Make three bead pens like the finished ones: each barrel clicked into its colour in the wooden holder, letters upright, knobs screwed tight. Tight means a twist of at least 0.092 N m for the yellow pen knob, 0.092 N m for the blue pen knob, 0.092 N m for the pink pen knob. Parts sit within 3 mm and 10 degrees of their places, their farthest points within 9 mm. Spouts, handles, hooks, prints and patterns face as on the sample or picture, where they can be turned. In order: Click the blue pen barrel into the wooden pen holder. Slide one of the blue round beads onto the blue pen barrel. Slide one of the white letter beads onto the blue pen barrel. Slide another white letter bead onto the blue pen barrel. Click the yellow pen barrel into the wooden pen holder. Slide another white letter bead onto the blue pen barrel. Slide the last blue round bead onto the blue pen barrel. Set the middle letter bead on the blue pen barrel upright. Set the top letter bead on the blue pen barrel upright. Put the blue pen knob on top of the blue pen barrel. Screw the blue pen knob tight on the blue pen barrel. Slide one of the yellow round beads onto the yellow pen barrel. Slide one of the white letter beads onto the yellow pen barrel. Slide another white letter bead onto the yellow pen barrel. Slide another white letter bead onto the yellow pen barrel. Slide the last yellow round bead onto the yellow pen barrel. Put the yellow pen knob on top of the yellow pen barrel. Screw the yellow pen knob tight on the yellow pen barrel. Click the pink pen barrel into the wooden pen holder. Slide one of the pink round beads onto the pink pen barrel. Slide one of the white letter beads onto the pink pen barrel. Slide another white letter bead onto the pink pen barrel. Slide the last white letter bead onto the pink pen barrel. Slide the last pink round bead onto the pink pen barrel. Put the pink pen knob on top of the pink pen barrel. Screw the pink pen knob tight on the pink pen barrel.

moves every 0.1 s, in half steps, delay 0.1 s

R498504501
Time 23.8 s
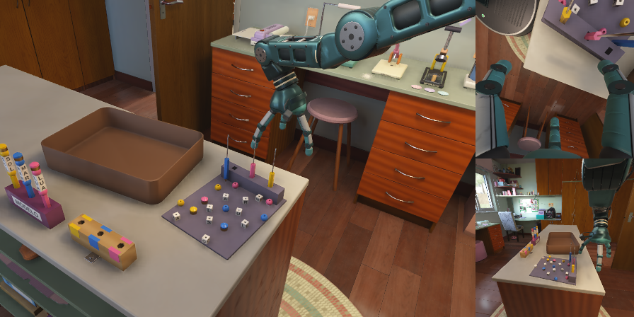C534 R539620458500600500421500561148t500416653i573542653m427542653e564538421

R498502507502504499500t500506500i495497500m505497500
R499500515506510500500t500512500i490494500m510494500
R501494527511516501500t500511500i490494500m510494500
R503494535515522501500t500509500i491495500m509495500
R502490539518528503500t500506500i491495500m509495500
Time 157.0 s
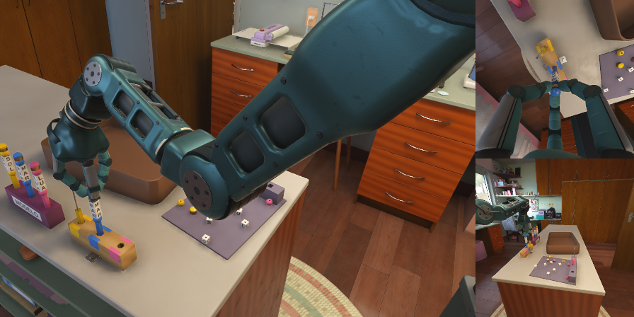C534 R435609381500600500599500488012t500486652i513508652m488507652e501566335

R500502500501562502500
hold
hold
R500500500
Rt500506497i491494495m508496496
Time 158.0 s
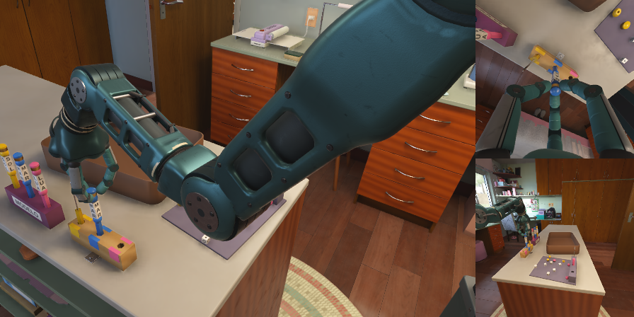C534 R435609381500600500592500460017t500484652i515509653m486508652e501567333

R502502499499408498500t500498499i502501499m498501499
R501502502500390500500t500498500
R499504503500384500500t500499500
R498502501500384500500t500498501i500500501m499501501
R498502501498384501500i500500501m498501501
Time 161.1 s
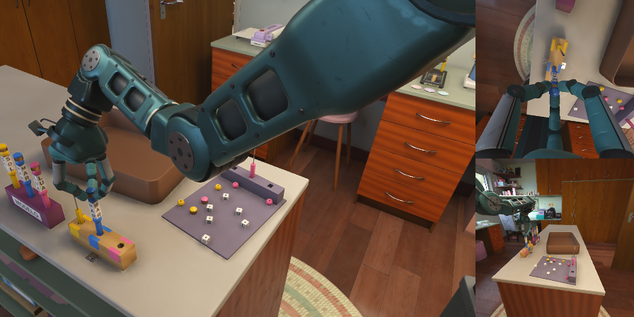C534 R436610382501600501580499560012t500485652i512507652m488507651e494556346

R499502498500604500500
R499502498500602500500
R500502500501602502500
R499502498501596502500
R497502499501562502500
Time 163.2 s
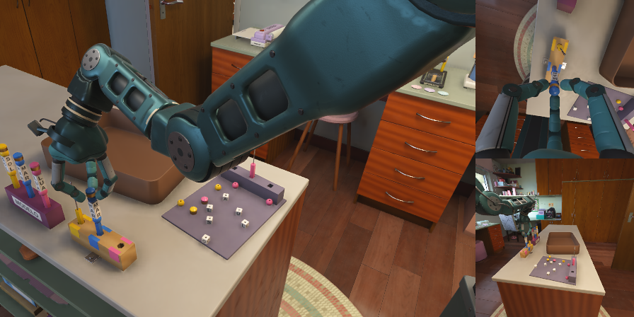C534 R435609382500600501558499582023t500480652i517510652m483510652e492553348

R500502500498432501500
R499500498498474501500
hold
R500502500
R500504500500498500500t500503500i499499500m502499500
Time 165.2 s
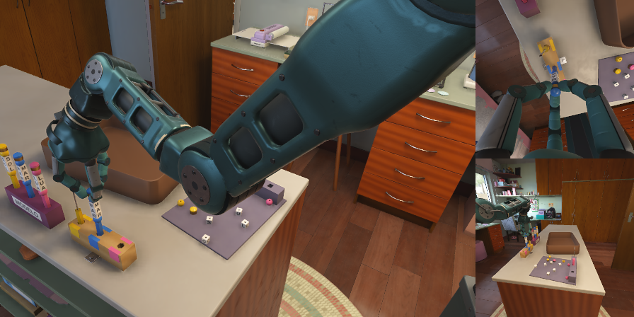C534 R435610382500600500600500498012t500486652i514508652m488507652e500565337

R499502498500596500500
R499502498500560500500
R498502501500524500500
R500502500
hold
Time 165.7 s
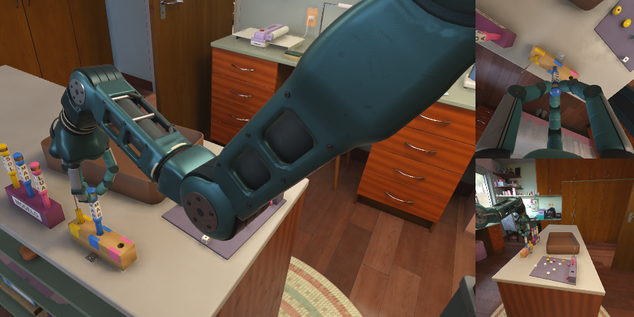C534 R435610382500600500588500453012t500486652i514508652m488507652e501567333

Rt500507497i491496496m509496496
R500500500t500502499i497499499m503498499
R502498499t500499500i501500500m499500500
R500500500500492500500t500499500
R500500500500478500500t500498499i501501499m499501499
R500500500500442500500i502501499m498501499
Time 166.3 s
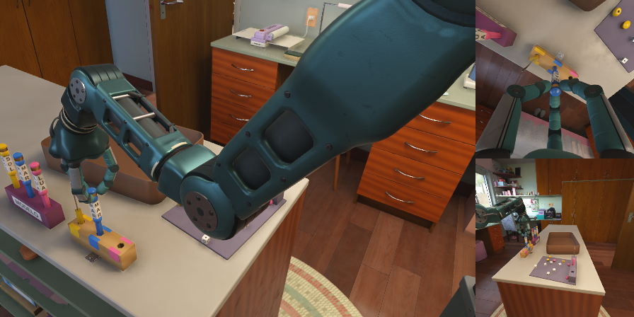C534 R435609381500600500590500457016t500484652i515509652m487508653e501567333

R502502499500406500500t500497500i503502500m497502500
R501502502500388500500
R499502503500386500500t500497500i501501500m498501500
R499502503500384500500t500498500m498501500
R500504500500384500500i500500501
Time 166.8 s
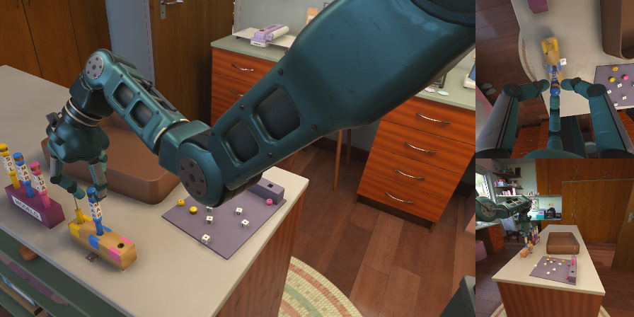C534 R436609381501600500586499551023t500480652i518510652m483510652e496559343

R498502501498386501500i500500501
R498500501498394501500
R500500500498430501500
R499502498
hold
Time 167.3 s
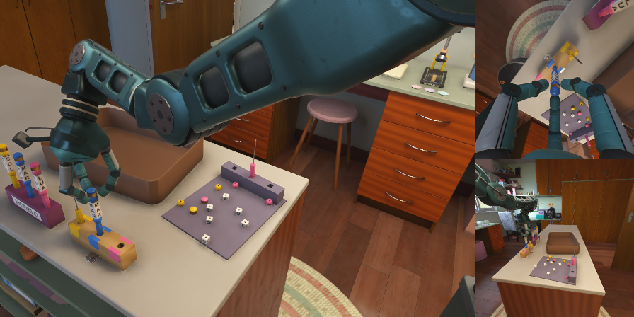C534 R435609381500600499530501595024t500480652i518510653m482510652e487547352

hold
R500504500502486499500t500502500i497498500m502499500
R500504500502470499500t500504500i495497500m504498500
R499504503500470500500
R499506503500480500500t500504500i495497499m504498500
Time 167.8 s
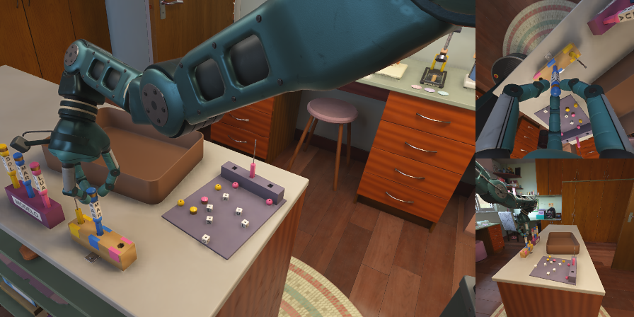C534 R435609381500600500515500599017t500483652i514508653m485509652e485543353

R500506500500496500500t500504500i495497499m502499500
R500504500500516500500t500504501i500500499m499500500
R500504500500552500500t500501499i496498498m504498498
R501504502500584500500t500505497i491495495m509495495
R500504500500602500500t500508495i486492493m514492493
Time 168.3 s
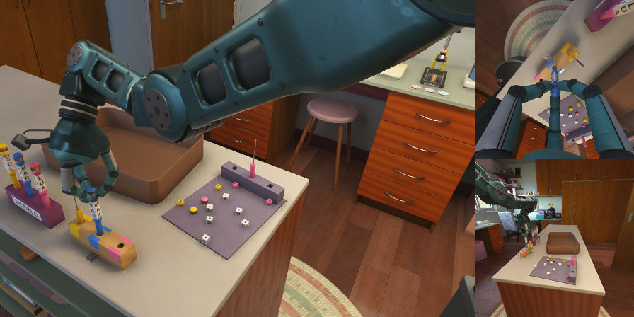C534 R435610382500600500544500590014t500485652i513507652m486508652e489550350

R500502500500606500500
R499502498501604502500m512494494
R500502500501602502500m511494494
R501502497501604502500
R501502497500604500500
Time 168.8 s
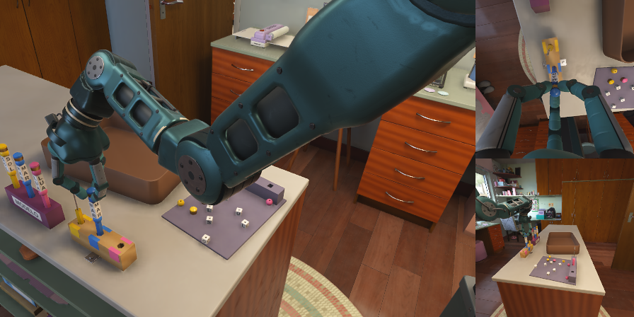C534 R435610382500600500599500517012t500486652i513507652m487507652e499564339

R499502498500604500500
R497502499500596500500
R497502499501562502500
hold
hold
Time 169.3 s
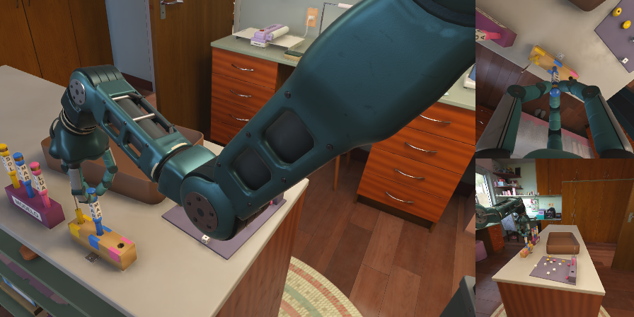C534 R435610381500600500588500453012t500486652i513507652m487507652e501567332

hold
hold
R502500499
hold
R502500499
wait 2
Rt500506497i490494495m509496496
R501498497t500502499i497498498m503499499
R499498498500492500500t500499500i501500500m499500500
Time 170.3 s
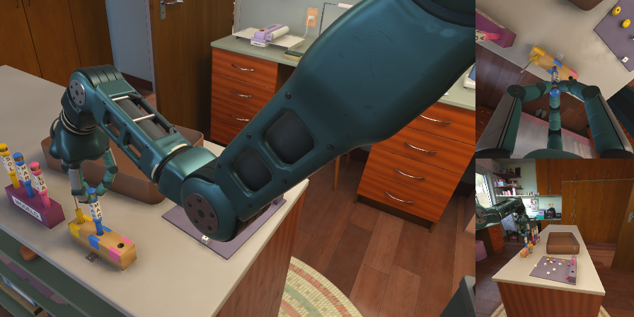C534 R436610381500600500589500454013t500486652i513507653m487508652e501567332

R500498500500478500500t500499500
R502500499500442500500t500498500i501501500m499501500
R502500499499408498500t500498500i502501500m498501500
R501502502499390498500t500497499i503501499m497502499
R499502503500384500500m498501499
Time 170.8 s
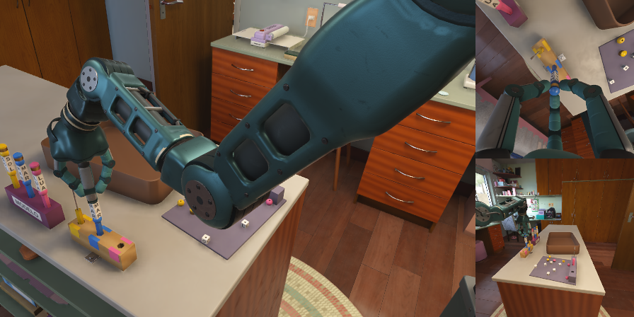C534 R436609381501600500599499511020t500482652i516509653m484509652e500564338

R499502503498384501500t500499500
R499502503498384501500t500499501m499500501
R498502501500386500500
R499502498500394500500
R499500498498432501500t500499500i501500500
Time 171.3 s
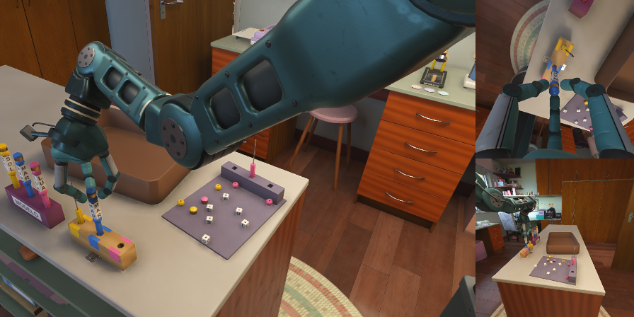C534 R436609381500600501549499587023t500480652i517510652m483510652e492553348

R500502500498474501500
hold
R500502500500500500500
R498500501500498500500t500502500i498499500m503498500
R498502501500484500500t500504500i496498500m505497500
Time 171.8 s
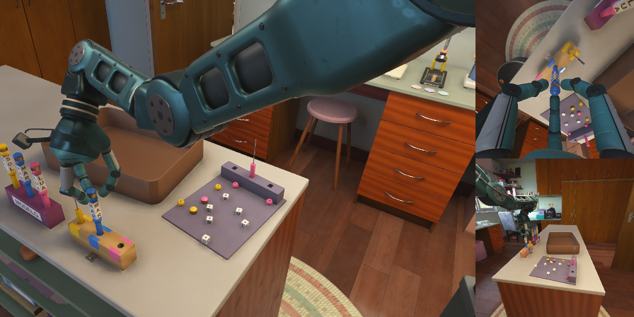C534 R436609381500600500530500595024t500479652i518510652m483510653e488547351

R498504501500472500500t500504500
R500506500502472499500t500504500i496498500m505497499
R500504500502480499500t500504500i499499500m501500499
R500504500500496500500t500501500m501499500
R500504500500516500500t500503498i494497497m506497497
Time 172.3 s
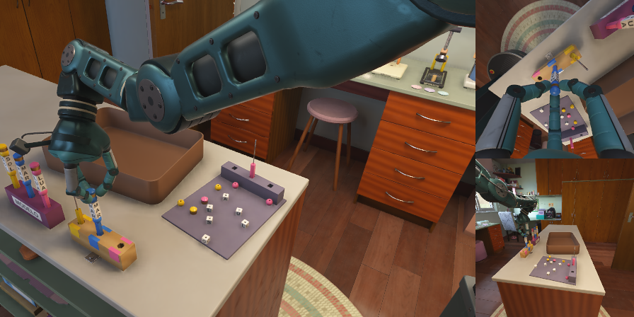C534 R436609381500600500512500599015t500485653i515509653m487508653e485543353

R501506502500552500500t500506496i489494494m511494494
R501504502500584500500t500509496i487493493m513493493
R500502500500602500500t500509496
R499502498500604500500i489494494
R499502498501604502500
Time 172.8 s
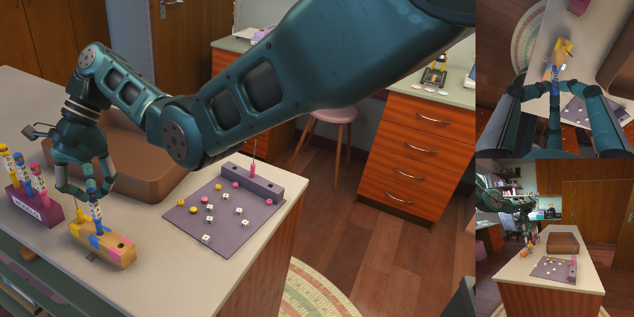C534 R436609381501600500574499567012t500485652i513507651m489507652e494557346

R499502498501604502500
R499502498501604502500
R500502500501604502500
R500502500500602500500
R499502498500596500500
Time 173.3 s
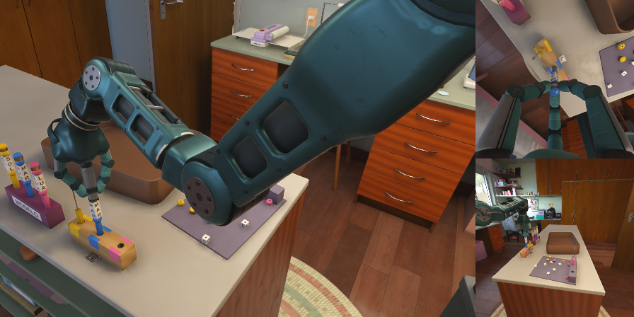C534 R436610381501600500598499479012t500485652i513507651m489507652e501566335

R497502499501562502500
hold
R500502500500504500500t500507497i491495496m509495496
Rt500506498i493496497m507496497
Rt500506497
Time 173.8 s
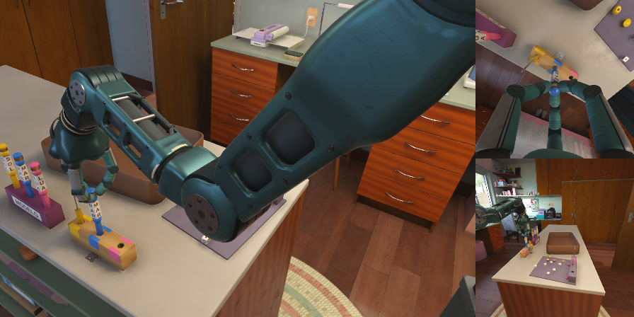C534 R435609381500600500588500453013t500485652i513508652m488507652e501567332

Rt500505498i495497497m505497497
R500500500t500502499i498499499m502499499
R500498500500498500500t500499500i501500500m499500500
R500500500500492500500t500499500
R500500500500478500500t500498500i501501500m499501500
R502500499499442498500t500498500i502501500m498501500
R502502499499408498500t500497499i502501499
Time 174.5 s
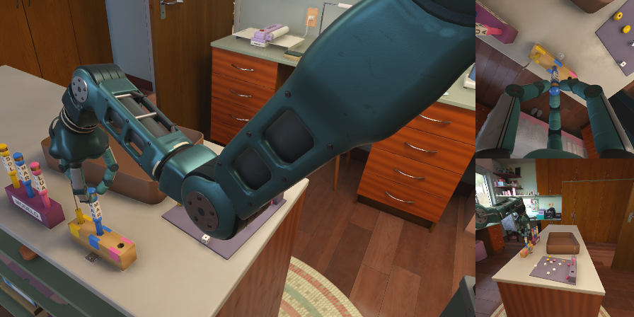C534 R436609381501600500596499472018t500482653i515509652m486508652e501567334

R501504502500390500500m498501500
R499504503500386500500t500499500i501500500m497502500
R499502503500384500500
R499500503498384501500i501500501
R498502501498384501500
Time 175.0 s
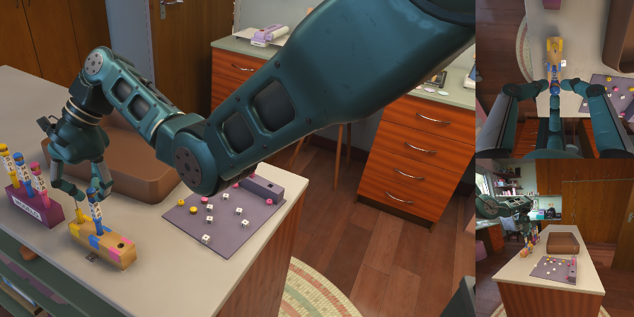C534 R436609381501600501580499560023t500480652i517510652m483510652e497560343

R498502501498392501500
R499500498500432500500
R499500498500474500500
hold
R500502500500500500500
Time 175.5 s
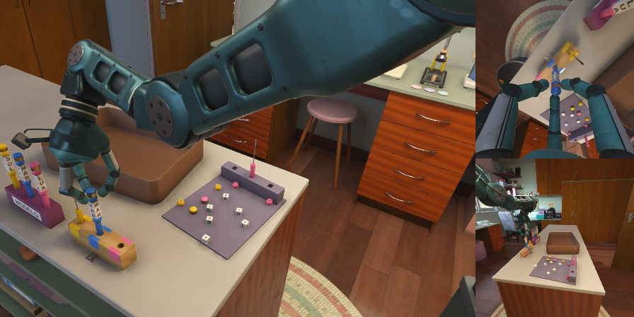C534 R436609381500600500530500595024t500480652i517510653m483510653e488548351

hold
R499502503500498500500t500502500i497499500m503499500
R499504503500486500500t500504500i496497500m504497500
R501504502500472500500t500504500
R500504500500470500500t500504500i495497500m505497500
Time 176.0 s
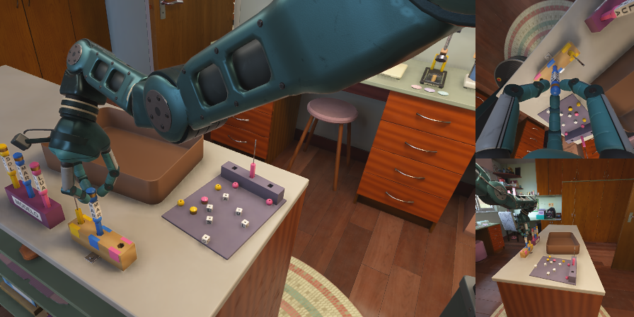C534 R436609381500600500524500597018t500483652i515509653m485508653e487546352

R500504500500478500500t500504500i499500500m505497500
R500506500500496500500t500501499i497498498m503498498
R498504501500518500500t500505497i492496495m507496495
R498504501500554500500t500508496i487493493m511494493
R500504500500584500500i489494494m510494494
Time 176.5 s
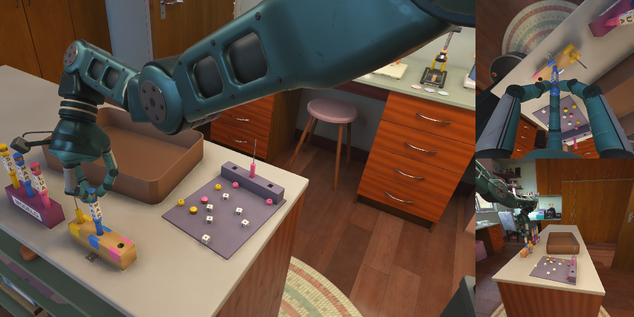C534 R435609381500600500528500596013t500485652i513507652m488507652e487546352

R502502499500600500500i490494495
R502502499500604500500t500508496i489494494m511494494
R499502498500604500500i488493494m512493493
R499502498500604500500
R499502498501602502500
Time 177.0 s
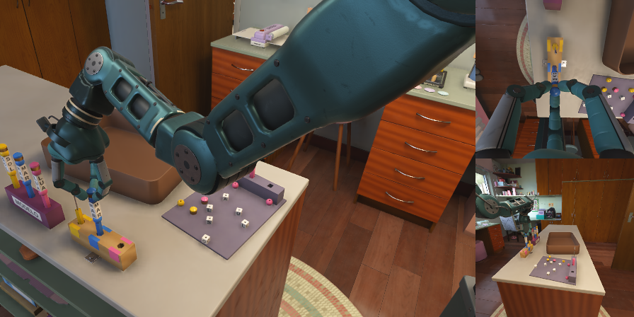C534 R436610381501600500590499543012t500486652i513507652m488507652e496559344

R499502498501602502500
R501502497500604500500
R499502498500598500500
R497502499501562502500
hold
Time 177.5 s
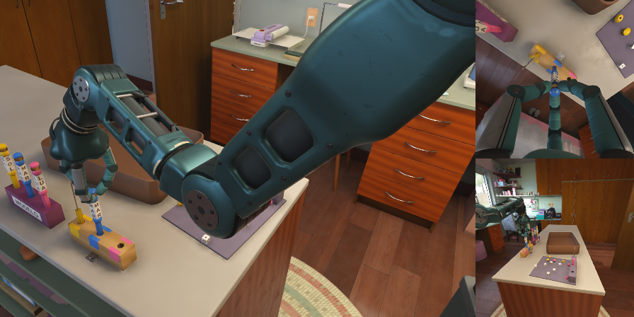C534 R435610381500600500589500455012t500485652i513507652m488507652e501567332

hold
hold
R502500499t500504498i494497497m506496497
Rt500501500i500500501m501500500
R501500502499492498500t500499500i501500500m499500500
R501500502499478498500t500498500i501501500m499501500
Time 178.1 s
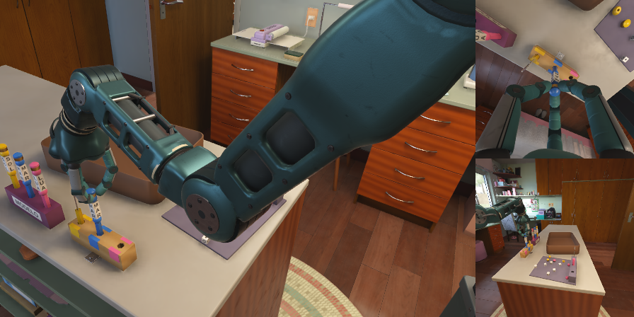C534 R435609381500600500589500454015t500484652i514508653m487508653e501567332

R502502499500442500500t500498499i502501499m498501499
R500502500500408500500t500498499i502501499m498501499
R501502502500390500500t500498500m498501500
R499502503500384500500i502501500m498501500
R499502503500384500500m498501500
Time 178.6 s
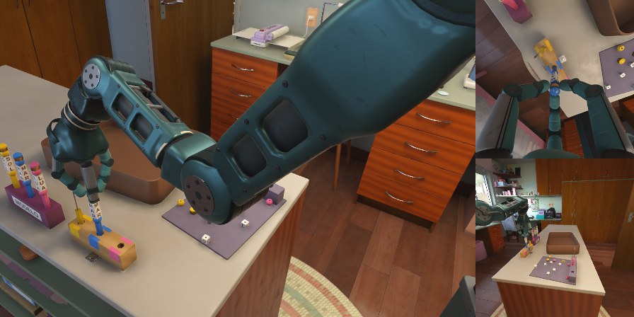C534 R436609381501600501598499522020t500481652i516509652m484509652e498562341

R498502501500386500500
R498502501498384501500t500499500i501501500
R500500500497392499500
R500500500500432500500
R499502498500474500500t500499501
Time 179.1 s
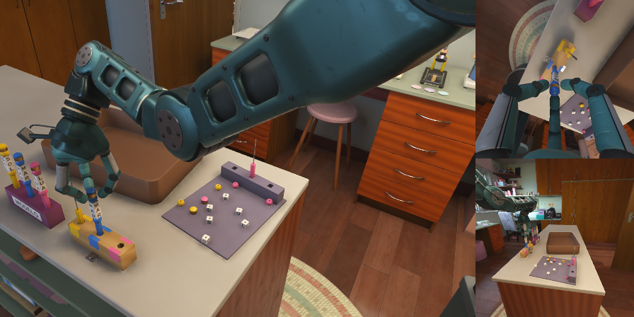C534 R436609381500600500535500594024t500480652i518510652m483510652e488548351

hold
hold
hold
hold
R497504503
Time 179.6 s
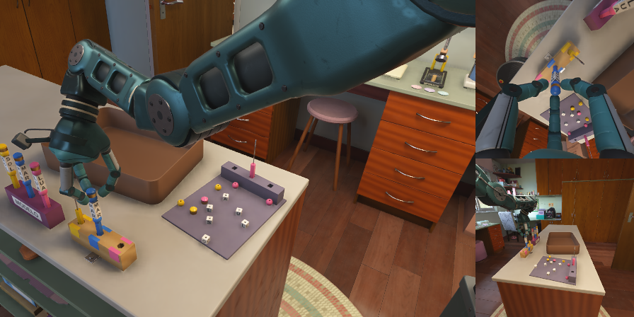C534 R436609381500600500530500595024t500479653i518510652m483510652e488547351

R497504505
hold
hold
hold
R500502500500484500500t500506500i496498501m503498501
R500502500500470500500
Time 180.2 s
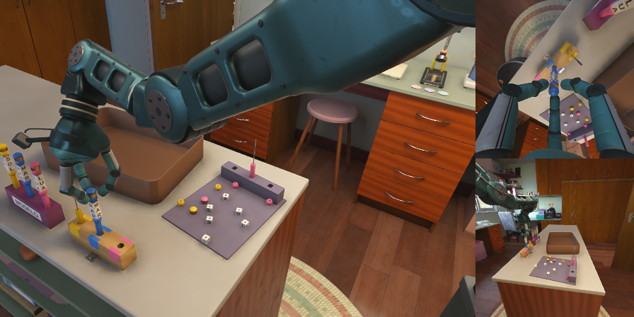C534 R435609382500600500531500595024t500479653i518510652m483510652e487546352

R497504499500470500500t500506500i496498500m504498500
R498506501500480500500t500501499i494497499m505497499
R500504500500496500500i495497499m501499499
R501504502500516500500t500502499i498499499m502499499
R501504502500552500500t500507498i495497497m506496497
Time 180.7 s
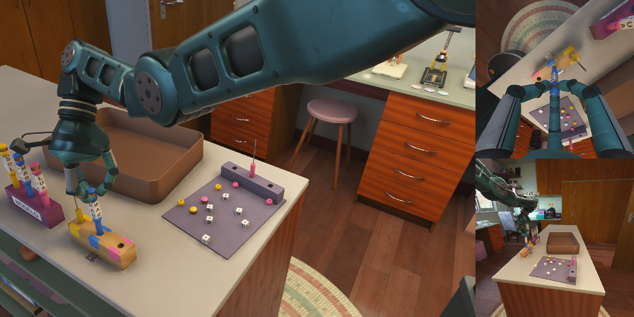C534 R435610381500600500514500599015t500484652i513507653m486508653e485543353

R500504500500584500500t500510496i492495495m510494495
R502504499500600500500i491494494m511493494
R500502500500604500500t500509496i489494494m511493494
R500502500501604502500t500510495i488493493m512493493
R499502498501604502500
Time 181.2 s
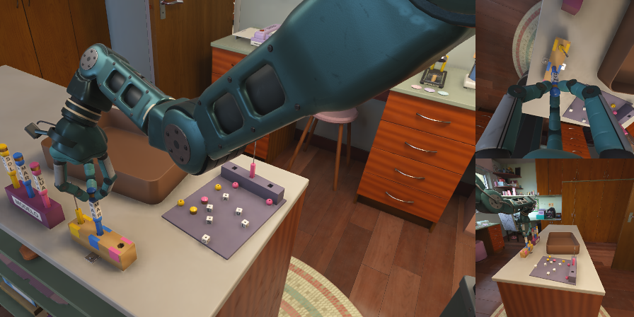C534 R435610382501600500580499560013t500486652i512507652m487508652e496559344

R499502498501604502500
R499502498500604500500
R500502500500604500500
R499502498501596502500
R499500498501560502500
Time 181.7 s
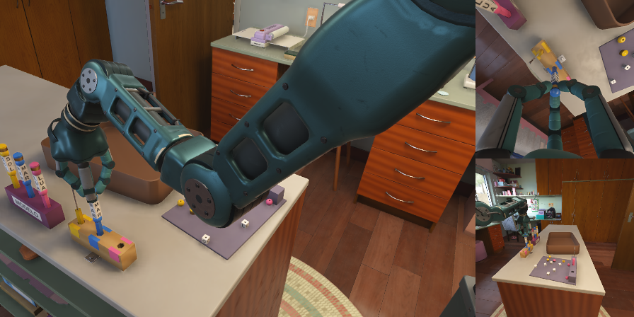C534 R435610382501600500598499479012t500486652i513507652m487507652e501566335

R500500500500524500500
Rt500508496i490494494m509494495
Rt500507497i492495495m508495496
Rm508495496
Rm508495496
R501500497i491494496m508495496
hold
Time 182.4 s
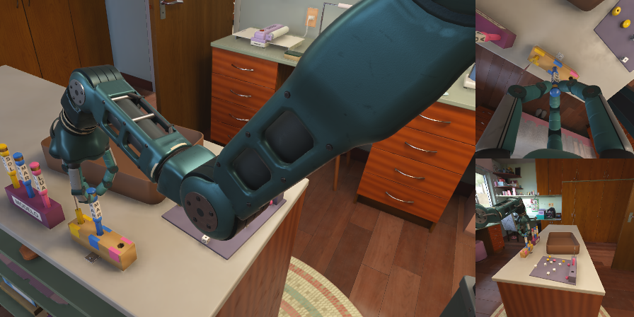C534 R435610381500600500589500454013t500486652i513507652m487508652e501567332

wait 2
R501498497t500504499i496497498m504497498
Rt500501500i500500499m501500500
R500498500500492500500t500499500i501500500m499500500
R500498500500478500500t500499499i501501499m499501499
R502500499500442500500t500498499i501501499m498501499
R502502499500408500500t500497500i502501500m498501500
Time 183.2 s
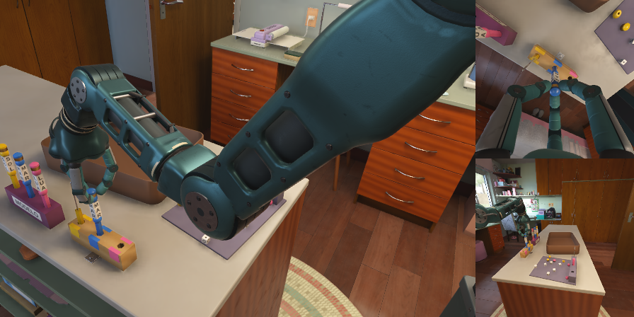C534 R436609381500600500593500464017t500484653i515508653m485508652e501567334

R501502502500388500500t500496499i503502500m497501500
R499502503500384500500
R498502501500384500500t500498500
R498502501500386500500
R498502501498386501500
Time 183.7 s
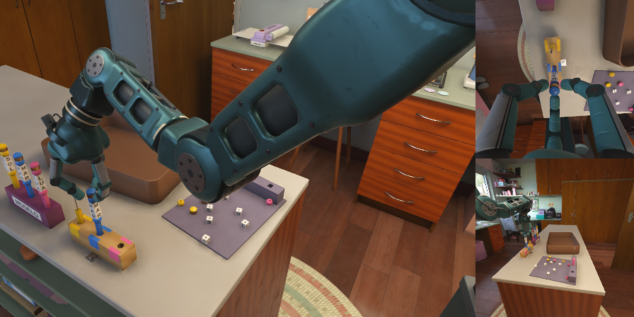C534 R436609381500600501580499560024t500479652i518510652m483510652e495557346

R500502500497392499500
R500500500500430500500
R500500500500474500500
hold
R500502500
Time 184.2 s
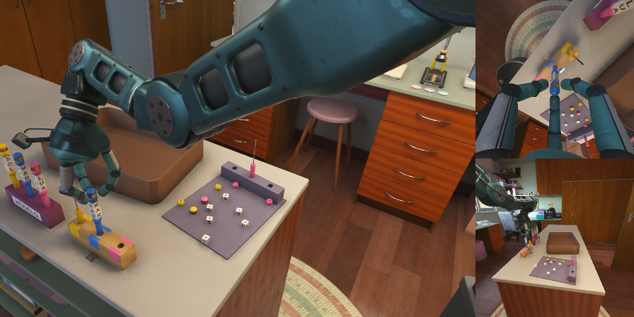C534 R436609381500600500530500595024t500479652i518510652m483510652e488547351

R498504501500498500500t500503500i498499500m501499500
R498504501500486500500t500505500i496498500m503498500
R498502501500472500500t500505500
R500504500500470500500t500505500i496498500m503498500
R500504500500478500500t500505500i496497500m503498500
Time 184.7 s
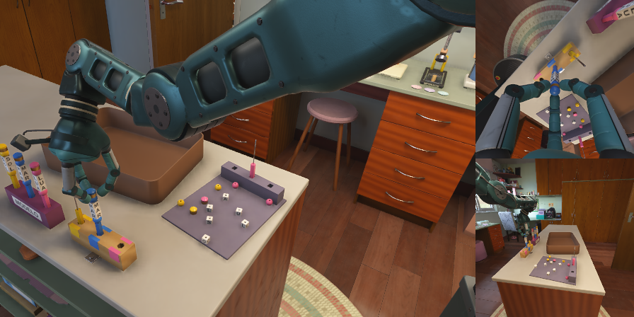C534 R436609381500600500520500598018t500484652i515509652m485509652e486545352

R500506500500496500500t500499500i499500500m503498501
R501504502500518500500t500502499i497498498m502499499
R501506502500554500500t500506497i492495496m507496496
R501504502500584500500t500511495i488493493m510494493
R500504500500600500500t500509495
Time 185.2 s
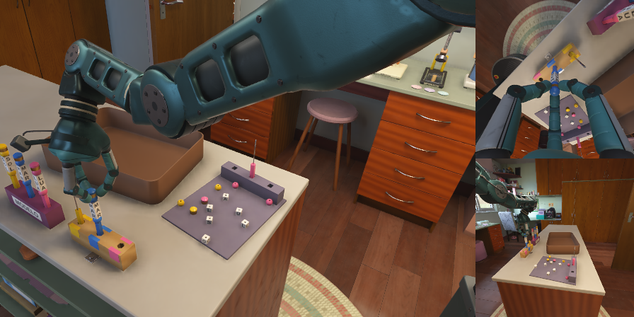C534 R435609381500600500528500596014t500485653i513508652m487508652e487546352

R499502498500604500500t500510495i488493493m510494494
R501502497500604500500i489493494
R501502497501604502500
R499502498501604502500
R499502498500604500500
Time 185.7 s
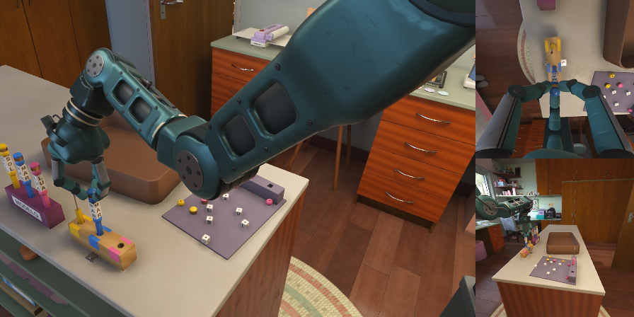C534 R436610381501600500594499535012t500486652i513507652m487507651e498562341

R499502498500604500500
R499500498501596502500
R500500500503562501500
hold
Rt500508496i491494495m509494495
